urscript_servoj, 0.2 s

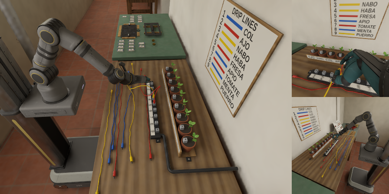R joints 15 26 4 111 94 33 -69, 563 41 1003, 13 67 -73, 99 -17 3, 13, tips 15 22 90, 14 57 91, 5 37 62. Torso joints 593. Base. Camera 540 -722 1613, 4 71 -70, 100 -6 0
servoj([0.2625, 0.4527, 0.0674, 1.9437, 1.6486, 0.5828, -1.2064])
rq_move(215)
set_thumb([0.015, 0.022, 0.090])
set_index([0.014, 0.057, 0.091])
set_middle([0.005, 0.037, 0.062])
set_torso([0.593])
set_base([0.000, 0.000, 0.0000])

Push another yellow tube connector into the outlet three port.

servoj([0.2233, 0.3867, 0.1047, 2.0301, 1.6193, 0.6022, -1.1954])
set_index([0.014, 0.058, 0.092])
set_base([0.000, 0.000, -0.0001])
